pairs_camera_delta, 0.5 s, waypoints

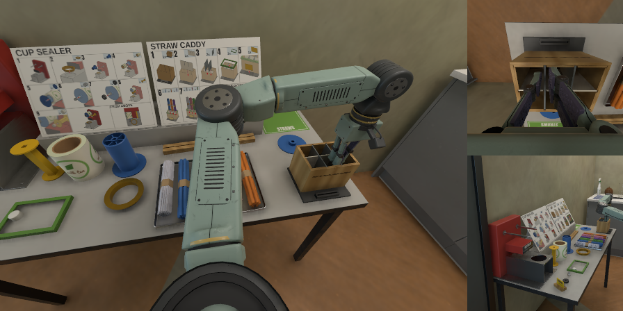R 326 9 580, 0 69 72, -99 11 -11, 13. Base. Camera 551, 0 -70 -72

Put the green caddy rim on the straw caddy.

position x=-15 y=-16 z=-21 rotation rx=-0.1 ry=-1.0 rz=-1.1 grip=+17
